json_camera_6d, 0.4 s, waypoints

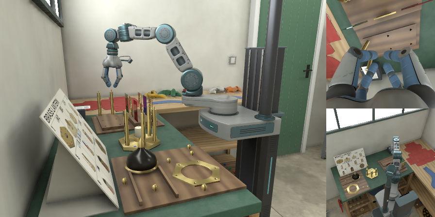R -286 -138 1300, -6 96 25, -63 16 -76, 27, tips 0 -23 157, 23 0 157, 0 23 157, -23 0 158. Base. Camera 394, -1 -97 -24
{"arm": {"position": [-0.286, -0.138, 1.300], "rotation": [0.772, 0.210, -0.600, -0.633, 0.158, -0.758], "gripper": 0.027, "thumb": [0.000, -0.023, 0.157], "index": [0.023, 0.000, 0.157], "middle": [0.000, 0.023, 0.157], "ring": [-0.023, 0.000, 0.158]}, "base": [0.000, 0.000, 0.000]}

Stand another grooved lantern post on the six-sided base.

{"arm": {"position": [-0.310, -0.139, 1.373], "rotation": [0.767, 0.217, -0.603, -0.638, 0.163, -0.753], "gripper": 0.027, "thumb": [0.000, -0.023, 0.157], "index": [0.023, 0.000, 0.158], "middle": [0.000, 0.023, 0.157], "ring": [-0.023, 0.000, 0.158]}, "base": [0.000, 0.000, 0.000]}
